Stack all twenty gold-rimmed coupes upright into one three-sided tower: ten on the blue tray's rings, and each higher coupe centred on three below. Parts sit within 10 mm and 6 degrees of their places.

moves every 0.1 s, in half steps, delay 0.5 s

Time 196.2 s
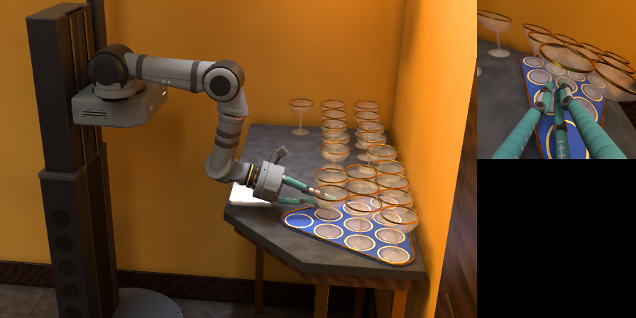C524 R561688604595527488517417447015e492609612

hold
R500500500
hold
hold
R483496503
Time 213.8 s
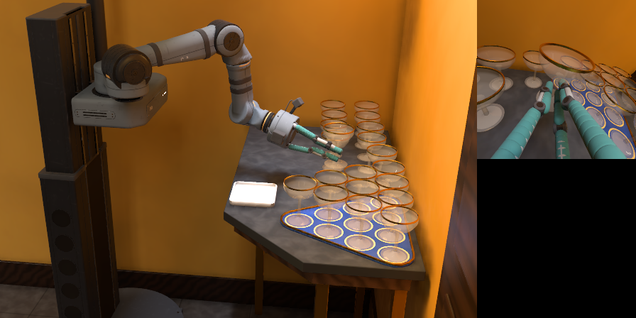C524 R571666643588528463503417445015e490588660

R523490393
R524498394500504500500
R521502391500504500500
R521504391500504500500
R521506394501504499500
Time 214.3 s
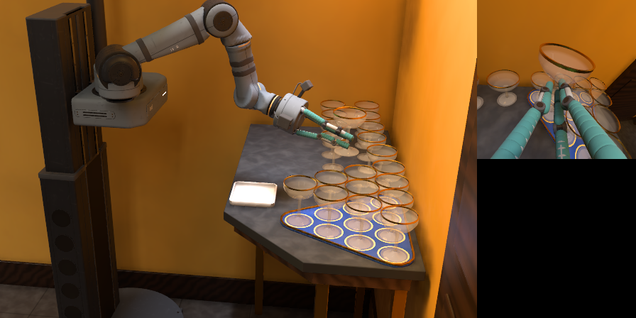C524 R575651618587528459500417445015e488576641

R523504398501504499500
R520504412500504500500
R517504429
R511504449500502500500
R507502467
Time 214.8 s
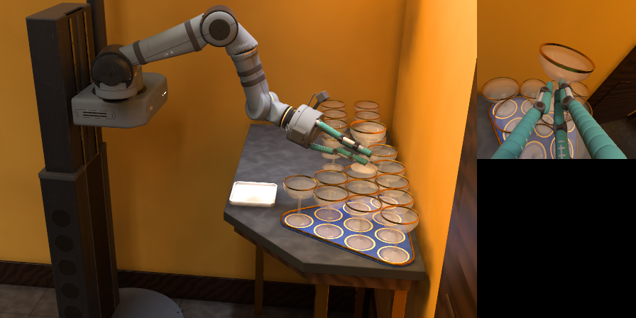C524 R581651589585527455498417445015e490580622

R504500487
hold
hold
hold
hold
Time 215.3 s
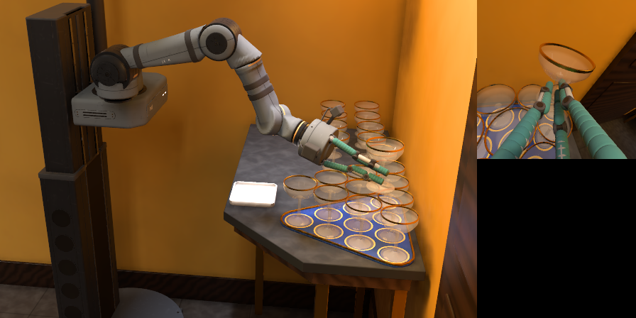C524 R585652568584528453496417445015e490584611

R507506496
R513514493
R513524493
R508530494
R504528496
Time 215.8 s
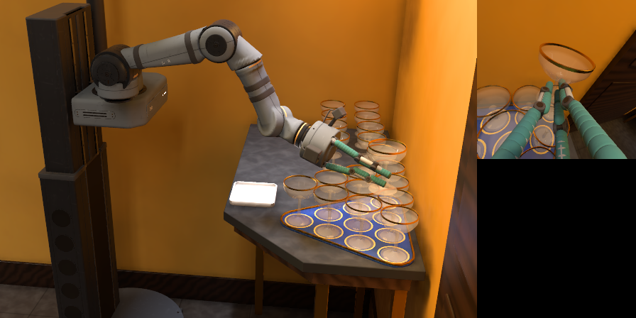C524 R586652567584527453496417445015e490584611

R501524499
R500518500
R499512501
hold
hold
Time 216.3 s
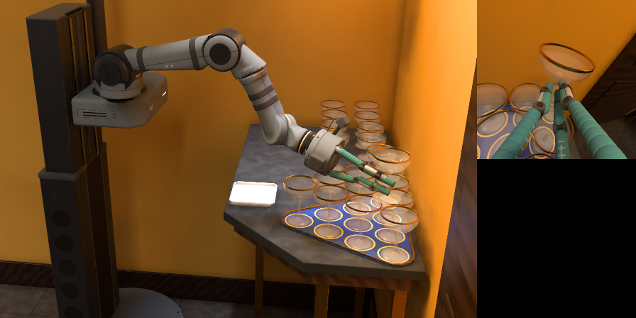C524 R588658566584527453496417445015e493590610

R500504500501500501510
hold
R500504500500500500500
R500500500
hold
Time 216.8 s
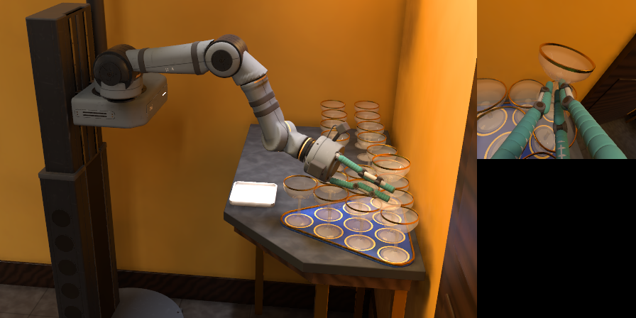C524 R588661566584527453496417445015e494592609

hold
hold
hold
R487496507
R469492517
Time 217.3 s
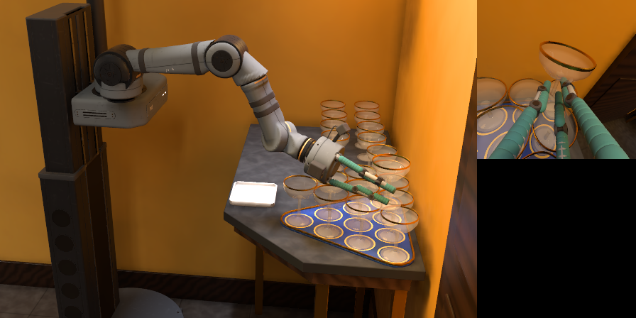C524 R588661566584527453496417445025e494593609

R449486528
R438482540
R433480558
R439480575500498500500
R449478588500494500500e483462554
R458480593500494500500
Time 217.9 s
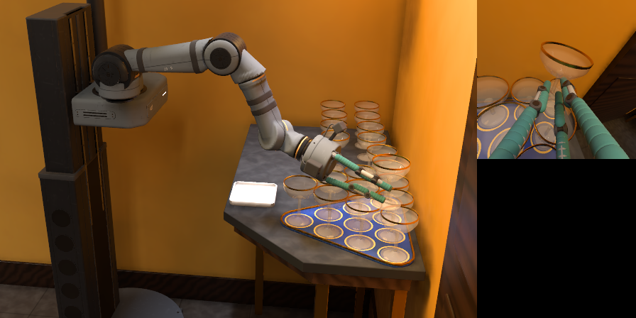C524 R584660568584527453496417445025e491589611

R467484598500494500500
R469484599500494500500
R470490600500494500500
R472496602499494499500
R473504603499494499500
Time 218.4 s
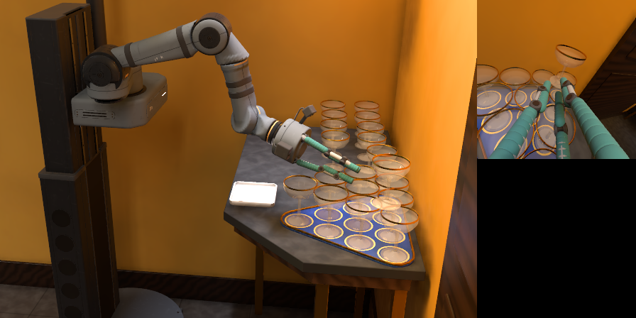C524 R568655587585528455498417444025e484578623

R473512603500494500500
R474522602500492500500
R477530599500492500500
R477536596500492500500
R479540595500494500500
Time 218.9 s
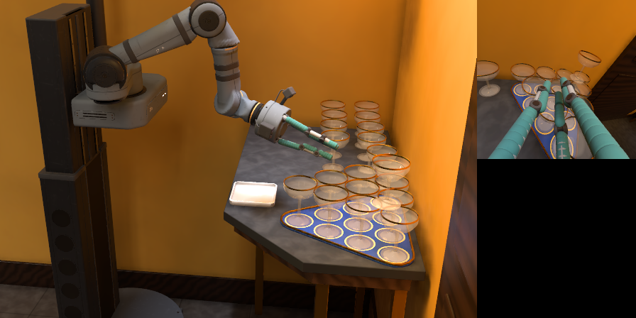C524 R559652614588527460501417445025e480575642

R479542595500494500500
R482544595500492500500
R486544596500492500500
R490544595500494500500
R500544593500494503500
